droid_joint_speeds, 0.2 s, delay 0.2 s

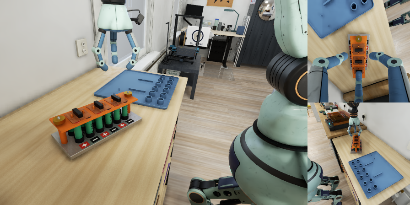R joints -11 8 98 -2 64 -116, 433 83 200, 0 0 -100, -62 79 0, 60, tips 0 -38 146, 33 19 146, -33 19 147. Torso joints 201. Base. Camera 168 508 353, 28 -83 -49, -93 -35 6

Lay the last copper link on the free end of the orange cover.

done
